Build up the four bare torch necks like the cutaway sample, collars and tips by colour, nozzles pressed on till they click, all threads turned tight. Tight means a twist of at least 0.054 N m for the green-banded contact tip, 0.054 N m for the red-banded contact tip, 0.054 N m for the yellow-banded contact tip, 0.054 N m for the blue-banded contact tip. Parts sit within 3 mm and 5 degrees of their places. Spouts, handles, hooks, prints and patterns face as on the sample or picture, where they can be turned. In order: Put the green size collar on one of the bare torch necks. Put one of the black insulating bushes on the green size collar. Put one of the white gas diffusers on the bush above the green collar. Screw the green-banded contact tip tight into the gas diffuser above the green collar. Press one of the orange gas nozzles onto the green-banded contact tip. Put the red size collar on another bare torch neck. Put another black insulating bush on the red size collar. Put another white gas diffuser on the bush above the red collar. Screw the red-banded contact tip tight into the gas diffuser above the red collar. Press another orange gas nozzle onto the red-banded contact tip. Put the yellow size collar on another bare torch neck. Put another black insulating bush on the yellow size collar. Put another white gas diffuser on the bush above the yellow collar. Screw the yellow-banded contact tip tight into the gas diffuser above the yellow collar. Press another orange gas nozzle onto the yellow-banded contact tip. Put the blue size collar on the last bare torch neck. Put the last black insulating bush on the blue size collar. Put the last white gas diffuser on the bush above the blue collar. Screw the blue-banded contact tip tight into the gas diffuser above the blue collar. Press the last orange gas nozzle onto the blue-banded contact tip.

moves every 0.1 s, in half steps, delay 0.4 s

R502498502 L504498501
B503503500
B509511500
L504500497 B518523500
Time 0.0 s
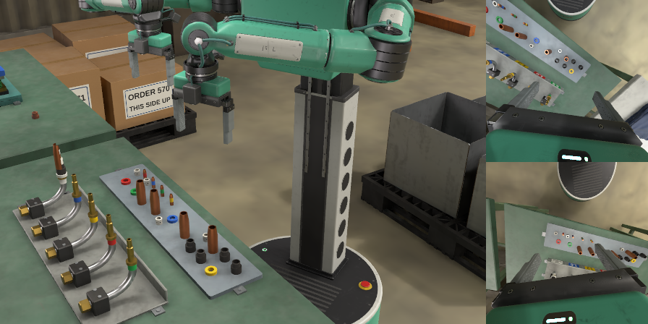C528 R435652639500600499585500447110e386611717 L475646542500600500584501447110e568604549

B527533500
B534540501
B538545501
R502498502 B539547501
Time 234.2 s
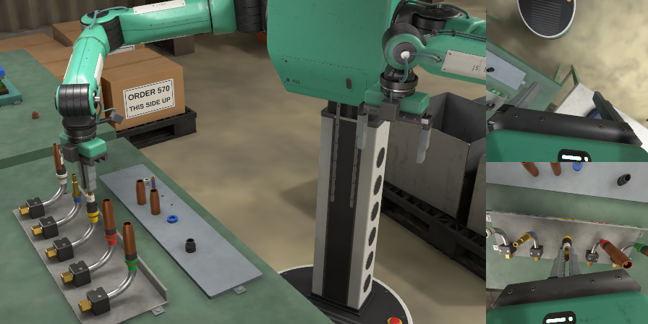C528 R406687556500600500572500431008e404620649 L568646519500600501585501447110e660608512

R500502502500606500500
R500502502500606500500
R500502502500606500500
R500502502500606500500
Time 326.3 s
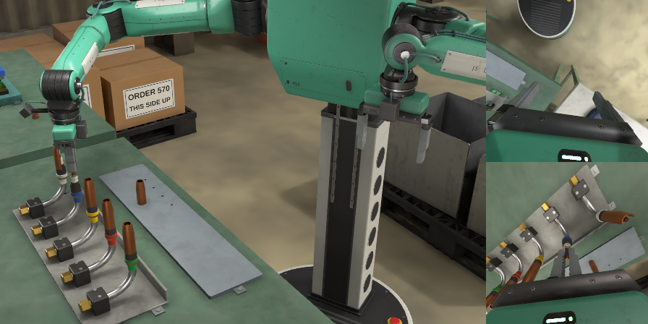C528 R391687579499600500499500600008e403620671 L568646519500600501585500447110e660609512

R502504502500590500500
R502504502498570500500
R502504502498540500500
R502504502500514500500
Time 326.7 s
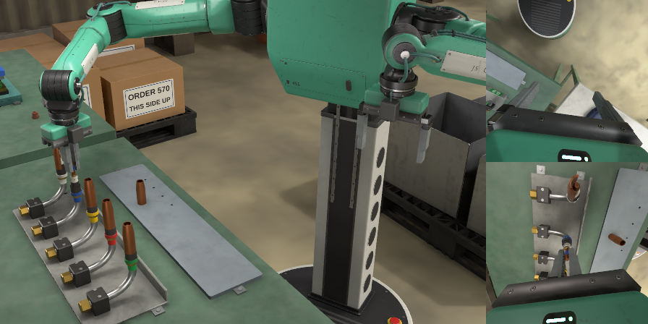C528 R391687579499600500571501570008e403621672 L568646519500600501585500447110e660609512

hold
hold
R500498502
hold
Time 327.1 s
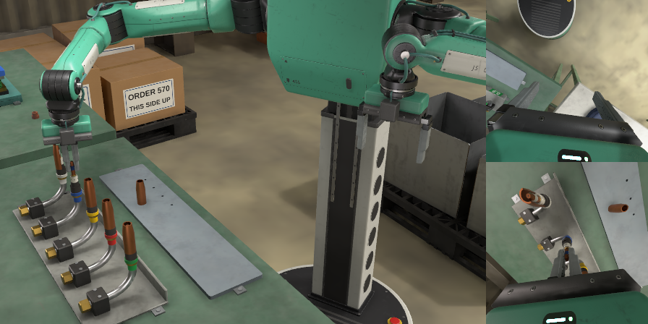C528 R391687579499600500597501526008e403621672 L568646519500600501585500447110e660608512

hold
hold
hold
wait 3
R502500502500470500510
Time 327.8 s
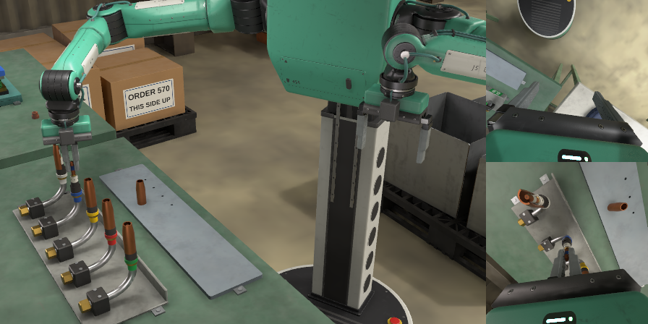C528 R391687579499600500597501525008e403621672 L568646519500600501585500447110e660608512

R502502502500438500508
R502502502500414500500
R502500502500400500500
R502498500500394500500
R502498500500394500500
R502498502500394500500e499494496
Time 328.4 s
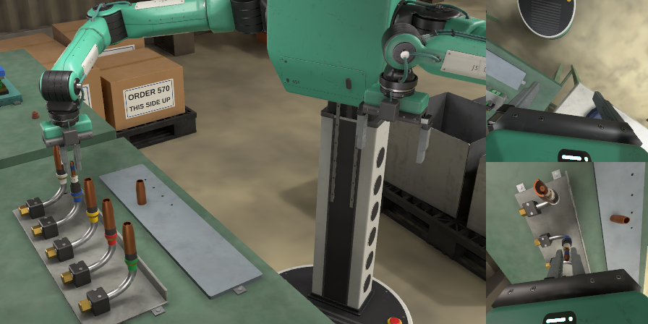C528 R391687579499600500585501553016e403621672 L568646519500600501585500447110e660608512

R502498502500394500500
R500498502498394500500
R500498502500394500500
R502498502500394502500
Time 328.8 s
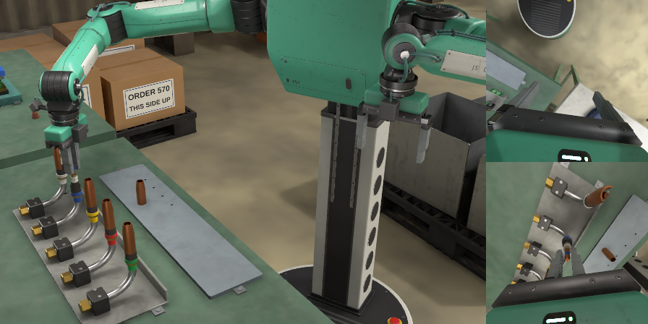C528 R391687579500600500523500597016e403622671 L568646519500600501585500447110e660608512

R502498500500394500500e499494494
R502498502500394500500
R500496502500394500500
R503498504500394500500
